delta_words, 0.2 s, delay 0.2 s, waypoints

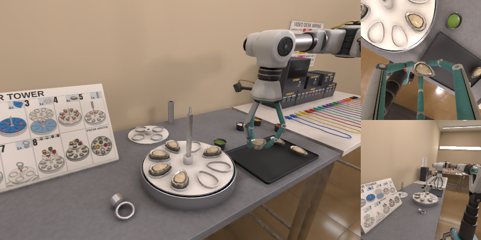R 248 305 555, 0 100 0, 84 0 54, 44, tips 0 -28 199, 25 14 199, -25 14 199. Base. Camera 1253, 1 38 92, 100 -1 0

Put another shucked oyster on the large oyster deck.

R left 66 up 12 near 40 ccw 36 close 15t500504499i493497498m509495498 B499500499
